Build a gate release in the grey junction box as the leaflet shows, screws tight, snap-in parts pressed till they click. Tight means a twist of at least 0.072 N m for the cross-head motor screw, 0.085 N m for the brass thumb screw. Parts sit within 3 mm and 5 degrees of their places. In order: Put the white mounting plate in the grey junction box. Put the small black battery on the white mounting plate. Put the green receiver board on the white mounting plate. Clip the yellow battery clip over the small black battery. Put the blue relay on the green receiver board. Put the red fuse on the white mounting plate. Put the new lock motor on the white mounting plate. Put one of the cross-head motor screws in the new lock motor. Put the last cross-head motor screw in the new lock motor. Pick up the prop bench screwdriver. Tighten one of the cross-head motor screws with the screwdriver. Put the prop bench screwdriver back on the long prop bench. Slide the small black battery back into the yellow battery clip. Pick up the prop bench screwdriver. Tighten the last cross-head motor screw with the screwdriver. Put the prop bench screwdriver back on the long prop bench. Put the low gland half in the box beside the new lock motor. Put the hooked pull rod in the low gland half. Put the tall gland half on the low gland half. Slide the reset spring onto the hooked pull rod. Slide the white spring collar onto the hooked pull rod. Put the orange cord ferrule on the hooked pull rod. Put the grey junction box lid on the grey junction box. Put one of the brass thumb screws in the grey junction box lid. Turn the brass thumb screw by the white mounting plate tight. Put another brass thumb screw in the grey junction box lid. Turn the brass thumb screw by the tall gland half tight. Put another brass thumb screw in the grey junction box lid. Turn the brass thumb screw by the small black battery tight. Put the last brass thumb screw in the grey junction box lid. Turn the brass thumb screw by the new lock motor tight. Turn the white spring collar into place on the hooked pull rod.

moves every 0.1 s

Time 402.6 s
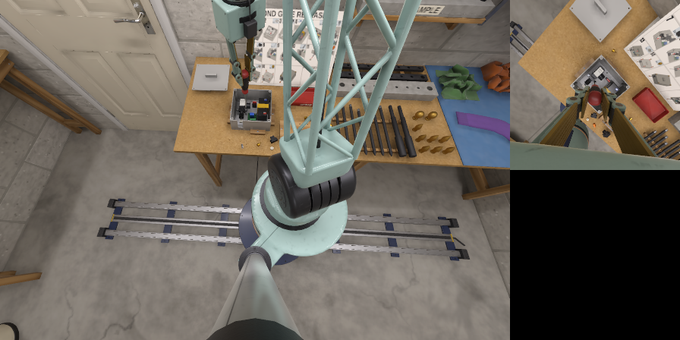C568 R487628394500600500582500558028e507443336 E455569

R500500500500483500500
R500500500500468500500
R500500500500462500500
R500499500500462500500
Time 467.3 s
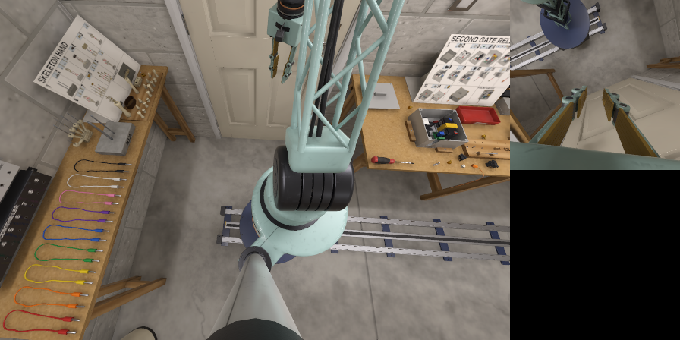C568 R527651422497600500419498559042e526459372 E455569

R554500497500516497500
R554501494499517497500
R555501492499517498500
R554501490499516498500
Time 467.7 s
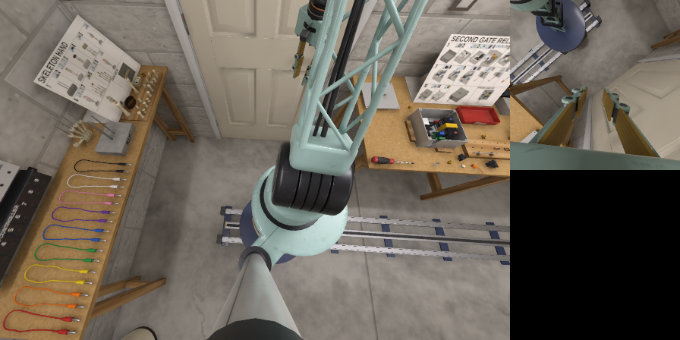C568 R548651420498600501435498576042e541459371 E455569

R553500488499516497500
R552501485499516497500
R551501483499516497500
R552501480499516498500
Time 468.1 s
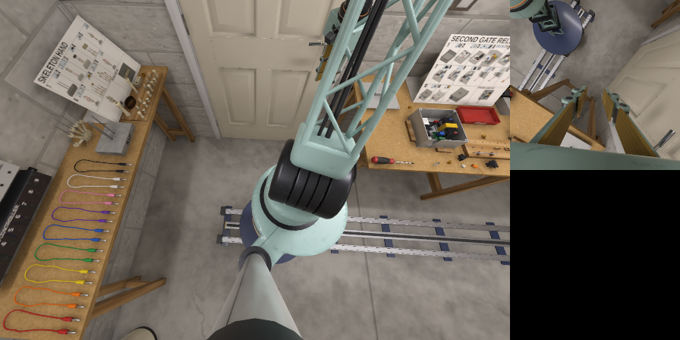C568 R574651413498600501458498591042e556459367 E455569

R550500478498516498500
R549500476498516498500
R545501477498515498500
R529501483498510497500
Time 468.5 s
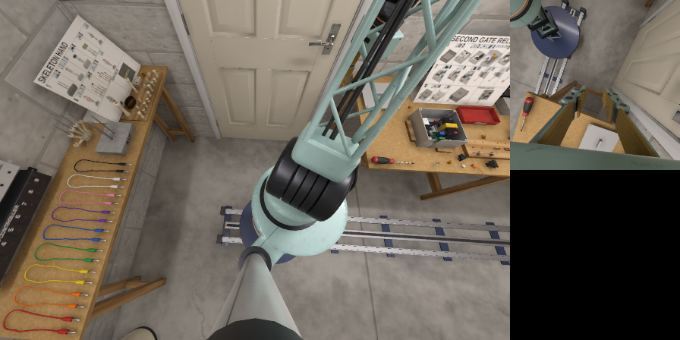C568 R593651404498600501479498598042e570459360 E455569

R510501493
hold
hold
R518501488499506499500
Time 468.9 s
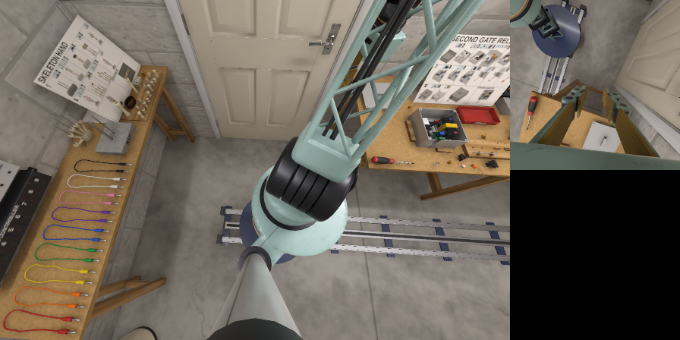C568 R597651402500600500483500599042e571459360 E455569

R536500474500513500500
R539498461500515501500
R529495456500514500500
R525494453499513498500
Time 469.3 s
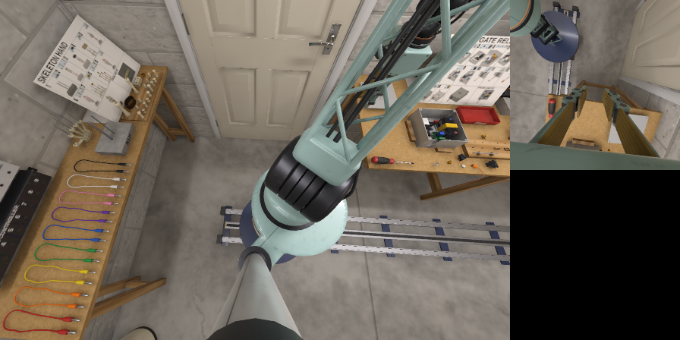C568 R612650385499600502505499600042e581458350 E455569

R527494452499512498500
R530496456498511499500
R535496458498510499500
R539497461498510499500
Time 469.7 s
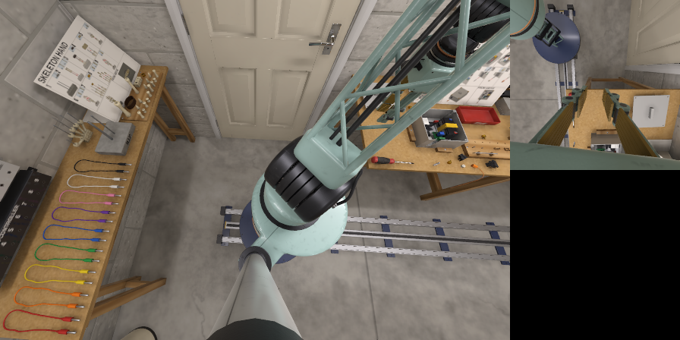C568 R626648366499600503522498598042e588455336 E455569

R541498463497510499500
R543500466497509499500
R545501469497509499500
R547502470498509499500
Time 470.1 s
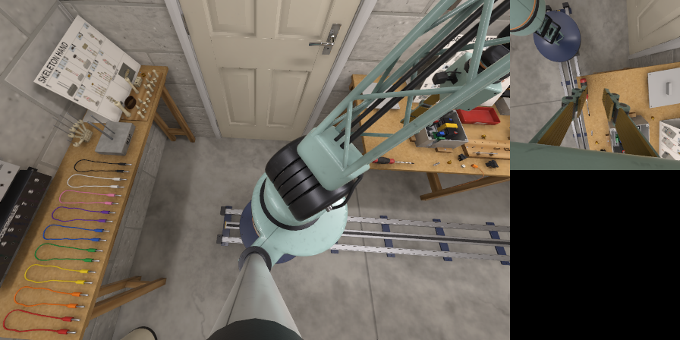C568 R645647352499600502535499594042e599457326 E455569

R548503473498509498500
R549504475498509498500
R550505478498509498500
R551506479498509499500
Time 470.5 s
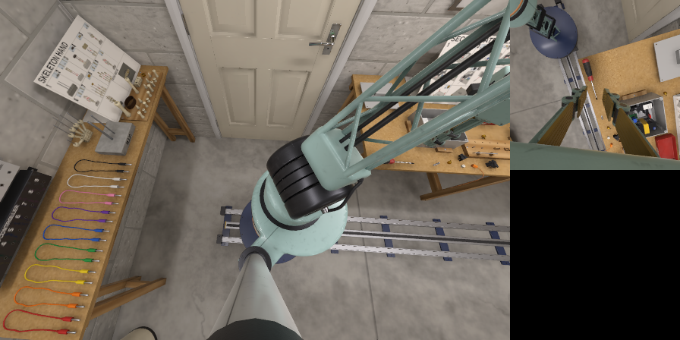C568 R666649341498600501548500588042e611462319 E455569

R552508482498509498500
R552509484499509498500
R552511487499509498500
R553513489499509498500
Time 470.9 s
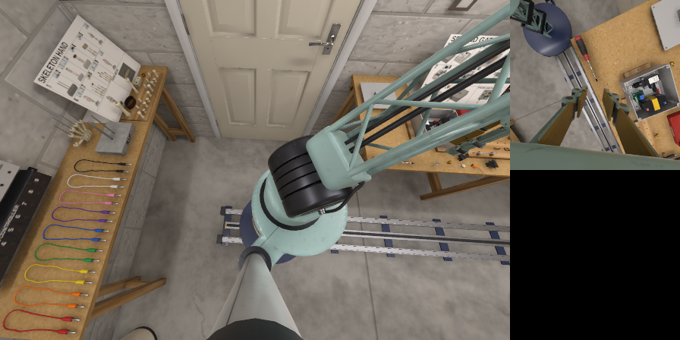C568 R686653335498600501558501581042e625470314 E455569

R553515492499509498500
R553516494499510497500
R552518498499510497500
R551521502500510497500
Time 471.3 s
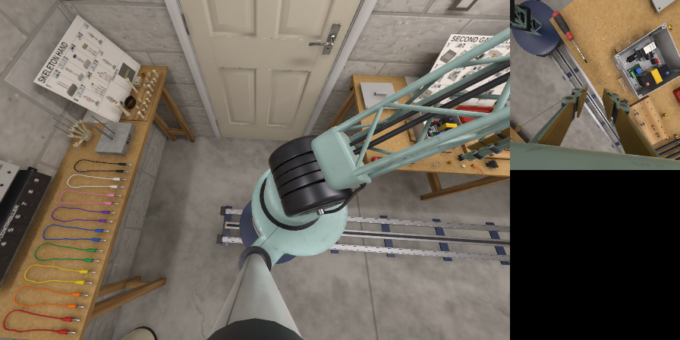C568 R711660332498600500571502570042e639483313 E455569

R550525505500510497500
R547528510500510497500
R544531516500510497500
R539534521500510497500
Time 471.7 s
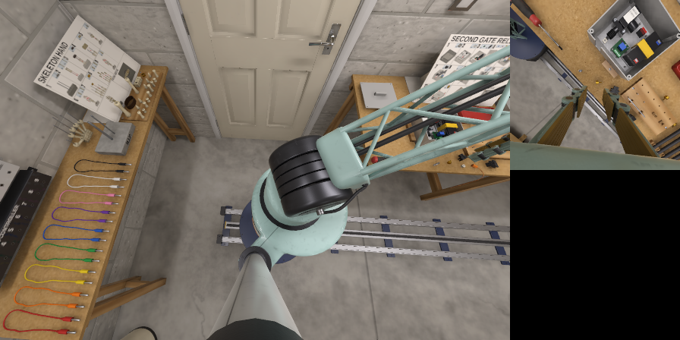C568 R731673336498600499581502558042e653500316 E455569

R534536525501511497500
R527537529501510497500
R520535528501508497500
R511528522501506497500
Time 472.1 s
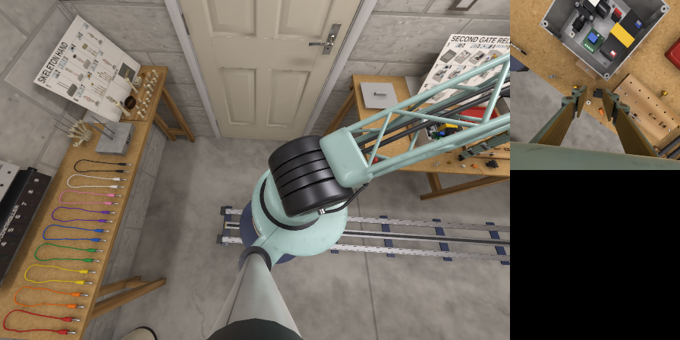C568 R742688347497600499589503546042e663518323 E455569

R505520513501503497500
R502510506
hold
hold
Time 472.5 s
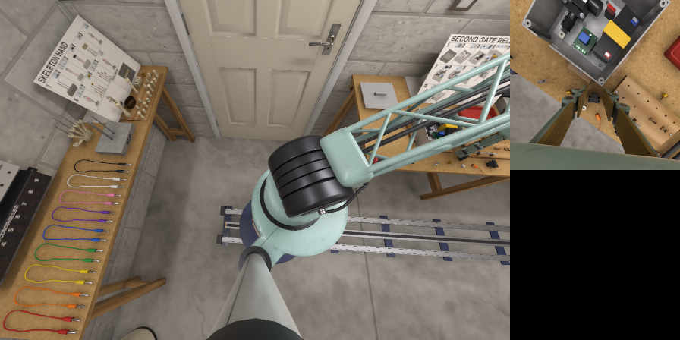C568 R743691350500600500590501544042e665522326 E455569

hold
hold
hold
R501500501
hold
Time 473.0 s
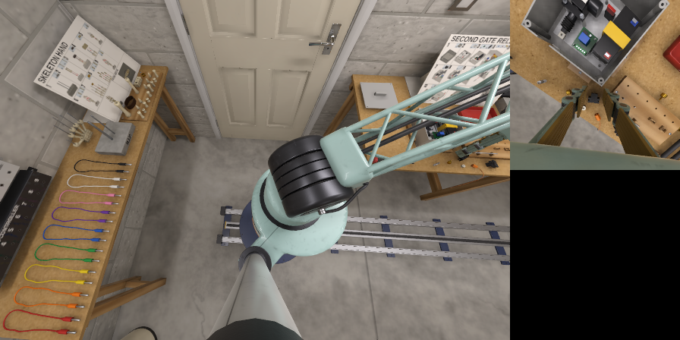C568 R743691350500600500590500545042e664522326 E455569

hold
hold
R500505500500500500487
R500510500
R500512500
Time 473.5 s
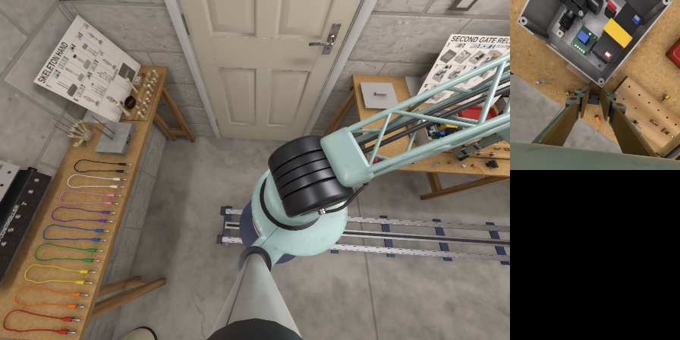C568 R743694350500600500590500545030e665524326 E455569

R499510500500499500500
R499507500
hold
hold
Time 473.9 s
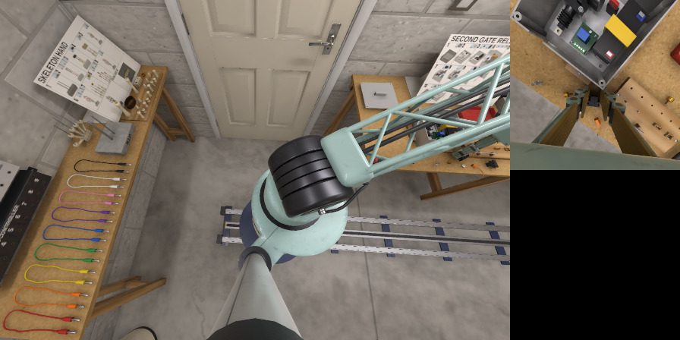C568 R743697350500600500589500545029e666526326 E455569

hold
R500500500500500500471
hold
hold
hold
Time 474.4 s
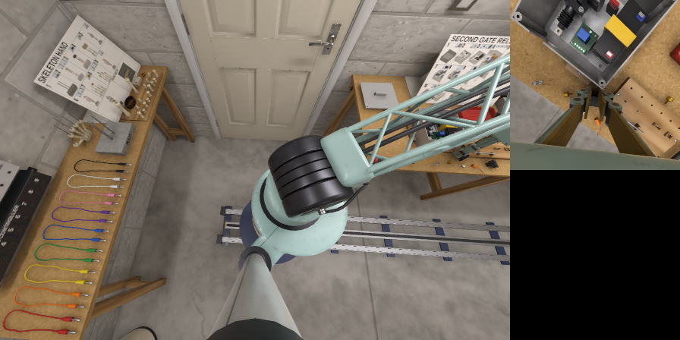C568 R743697350500600500589500545017e666525326 E455569

hold
hold
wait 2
R500491500
R500481500
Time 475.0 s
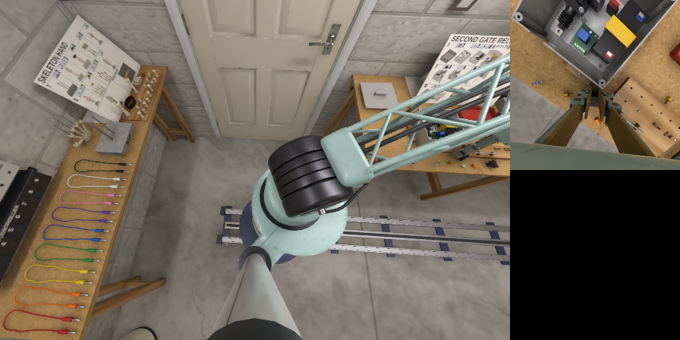C568 R743695350500600500589500545017e665524326 E455569

R500471500
R500467500
R500463500500499501500
R499465500500496501500
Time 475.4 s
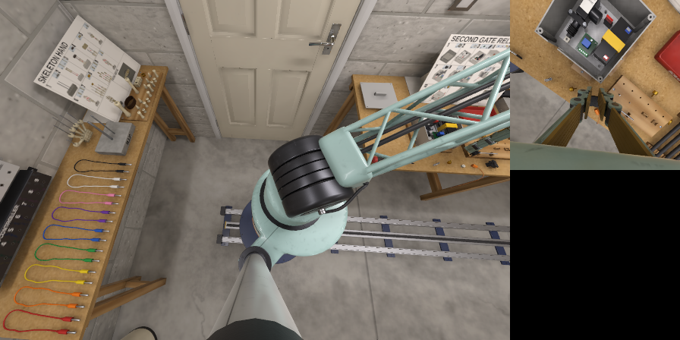C568 R743681350501600500589499546017e661515324 E455569

R497476500499488501500
R496487501499481501500
R494493501499477501500
R493493501500476501500
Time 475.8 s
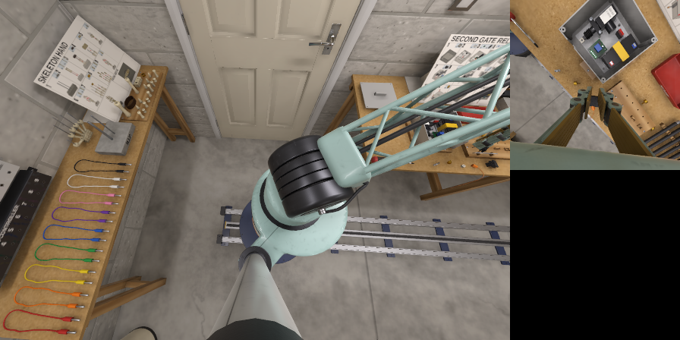C568 R741674350500600500574500567017e657509324 E455569

R491493501500477500500
R490494501500477500500
R489495501500477501500
R488495501500477501500
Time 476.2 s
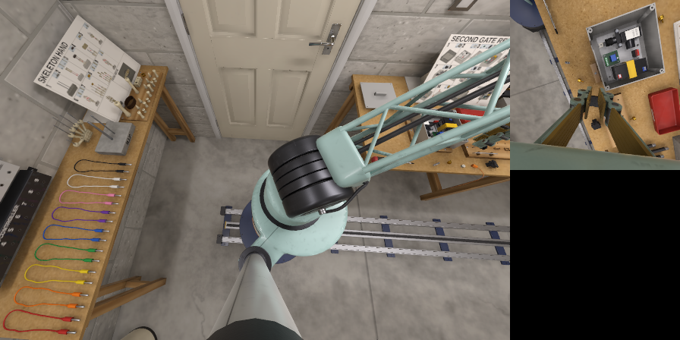C568 R737671350501600500546500589017e655505324 E455569

R487496502500476501500
R486496502500476501500
R486497502500477501500
R485498501500477501500
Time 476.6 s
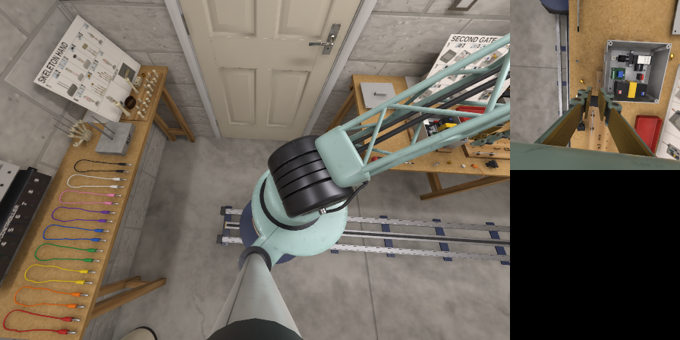C568 R732669351500600500515500599017e651501325 E455569

R485498501500477501500
R485499501500477501500
R485500502499477501500
R485500502499476500500
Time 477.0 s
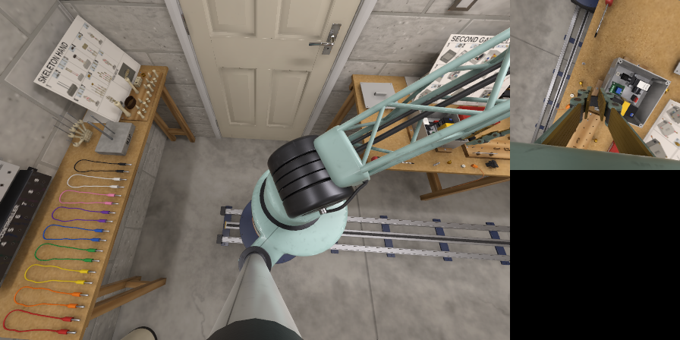C568 R724669352500600500475500597017e648498326 E455569

R485500502500476500500
R485500501500477501500
R485502501500477501500
R486503502500477501500
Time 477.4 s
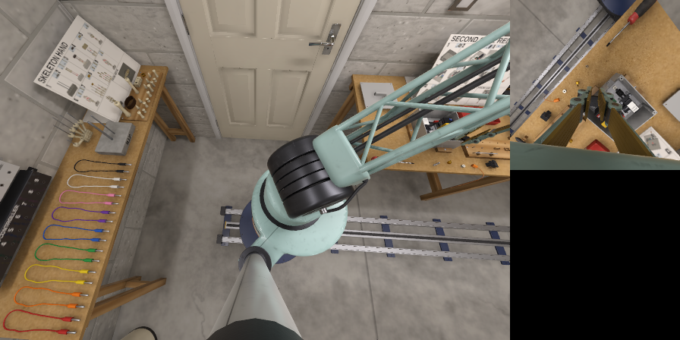C568 R718669352500600500442500581017e645495326 E455569

R487503502500477501500
R488503501500477501500
R488503501500477501500
R489504501500476500500
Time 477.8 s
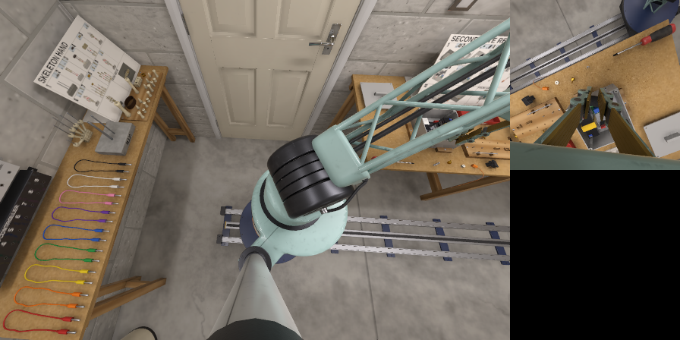C568 R712670353499600500417500555017e644493328 E455569

R491505501500476500500
R492505500500477501500
R493506500500477501500
R495507501501478500500
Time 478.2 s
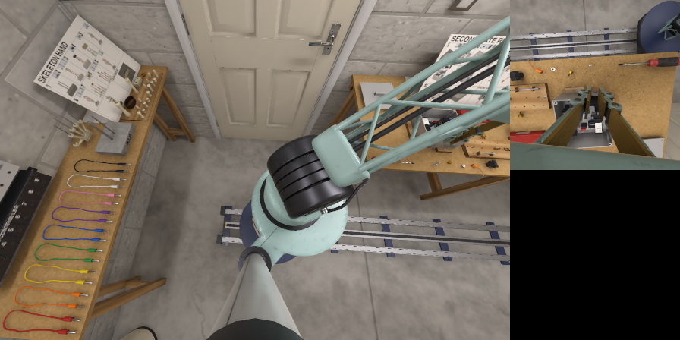C568 R708673353499600500402499522017e644493328 E455569

R497510501501485500500
R499512500500493500500
R500509500
R500503500500499499500
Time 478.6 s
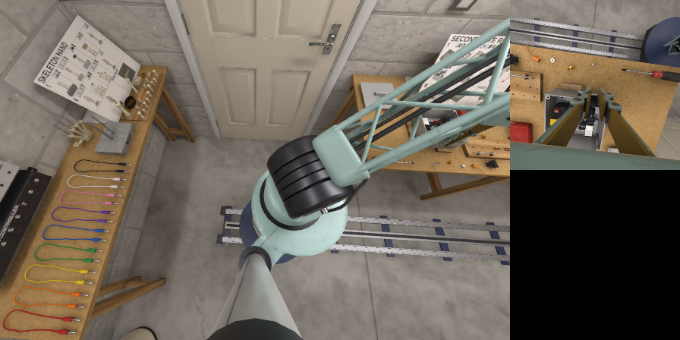C568 R708677353499600500400499507017e645496329 E455569

hold
hold
R499503500
R499505500
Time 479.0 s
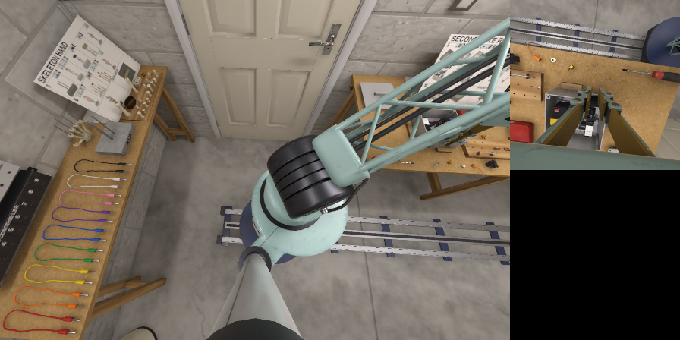C568 R708677353500600500400500506017e645495329 E455569

R500506500
R500505499
R500504500
hold
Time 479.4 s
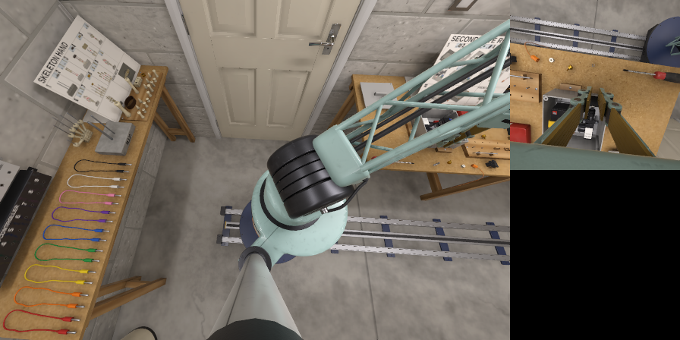C568 R708680353500600500400500506017e646497330 E455569

hold
hold
R500505500
R500512500
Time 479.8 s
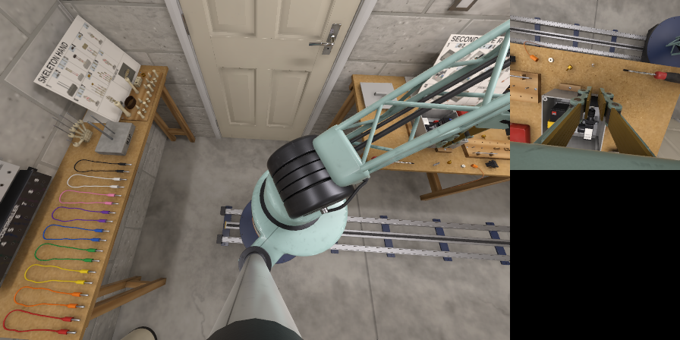C568 R708680353500600500400500506017e647497330 E455569

R501516500
R500517500
R500517500
R500516500
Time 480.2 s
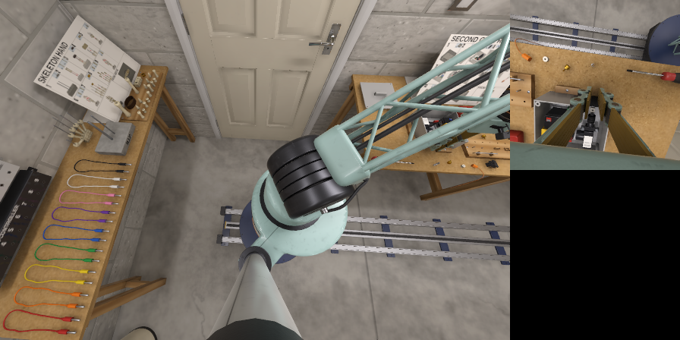C568 R708689353500600500400500506017e650503331 E455569

R500515500
R500513500
R500507500
hold
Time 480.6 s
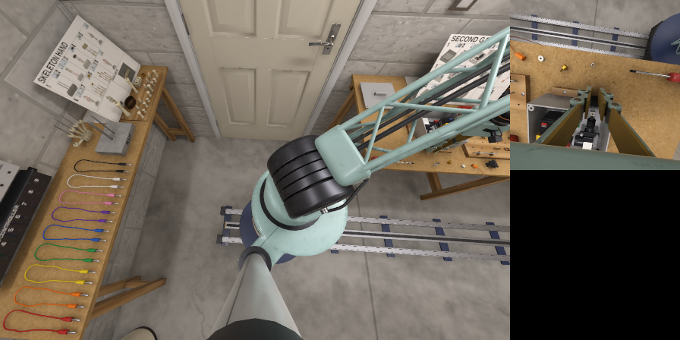C568 R708693353500600500400500506017e652506332 E455569

hold
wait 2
R500500500500500500513
hold
hold
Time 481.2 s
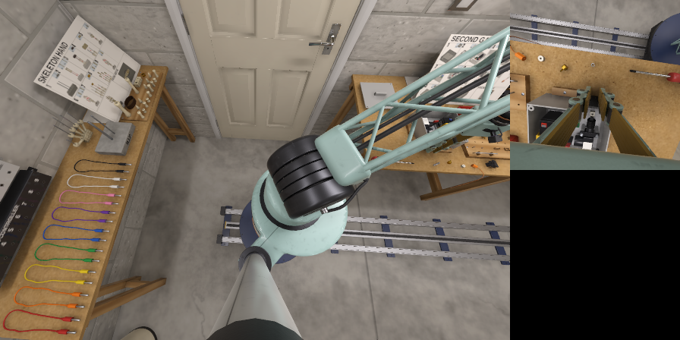C568 R708693353500600500400500506027e652506332 E455569

hold
R501498500
R501492500
R500483500
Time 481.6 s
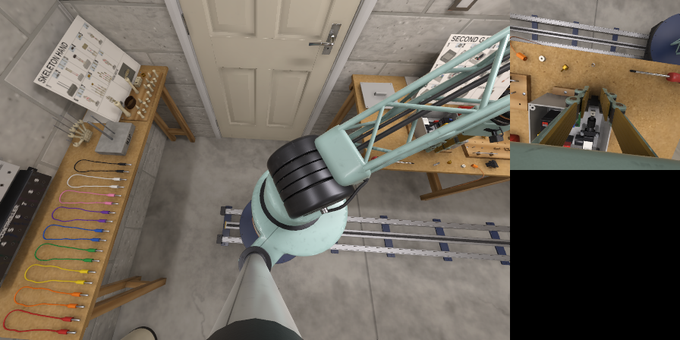C568 R708692353500600500400500506030e652505332 E455569

R499474500
R500469500500499500500
R501468500499497499500
R503470500497494498500
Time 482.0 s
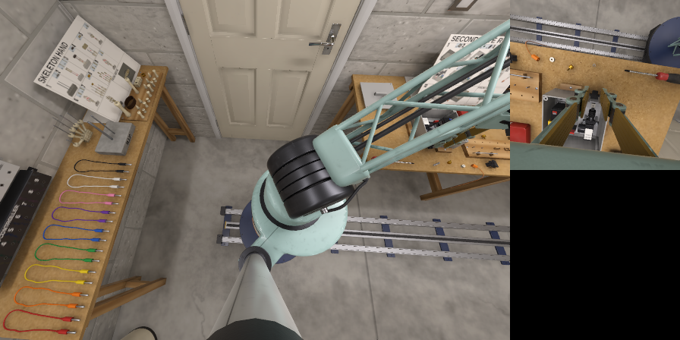C568 R708679353502600500400502504030e646496330 E455569

R510478500494486496500
R518487499491478493500
R525492498489475492500
R530493497489474491497
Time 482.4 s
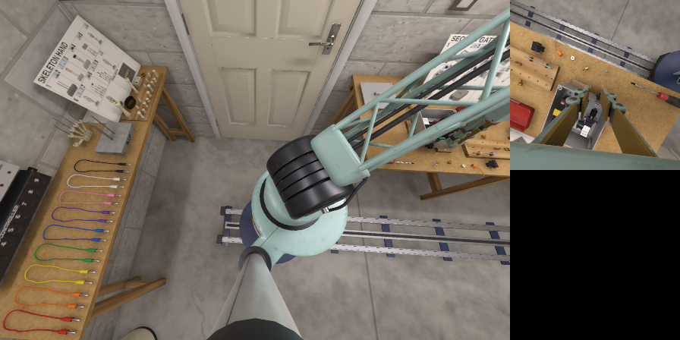C568 R715672353511599491404509475030e641492333 E455569

R536496497489474490497
R539499497489474489500
R540501497489475489500
R540503496489475489500
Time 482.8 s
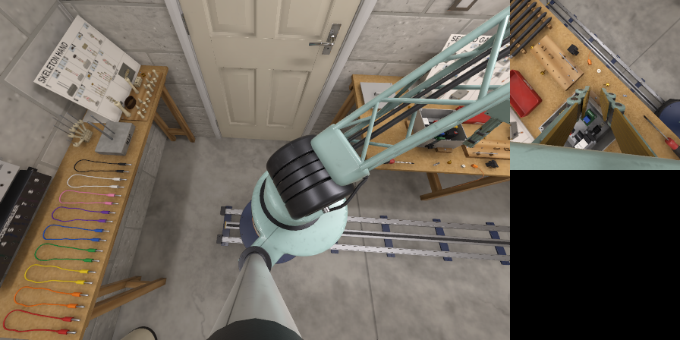C568 R731671351529595485422514439027e643495336 E455569

R537506497490477490500
R532507497492480491500
R529507498493482491500
R525509498493483492500
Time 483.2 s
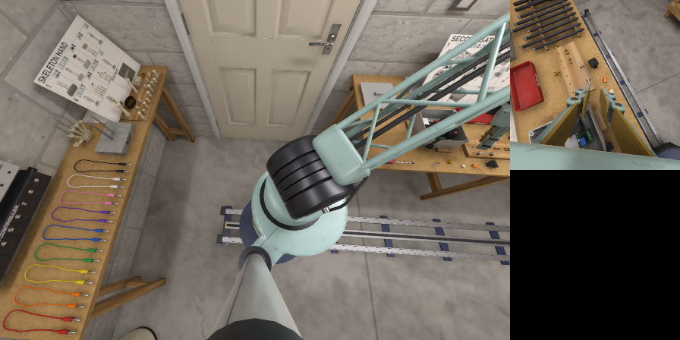C568 R745674350544589484446512416027e647501336 E455569

R522510499494484492500
R520510499494484493500
R518511499495485493500
R515513500495486493500
